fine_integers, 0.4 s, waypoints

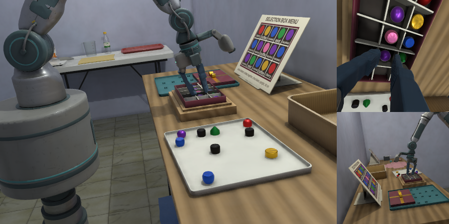R 543 -185 74, 22 -7 -97, 92 -32 23, 27. Base. Camera -7 -1086 376, 39 86 -33, 89 -44 -11
54286,-18525,7359,24004,17079,2020,2739,0,0,0

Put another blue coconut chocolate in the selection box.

54096,-18880,9508,23963,17127,2076,2739,34,-26,-5
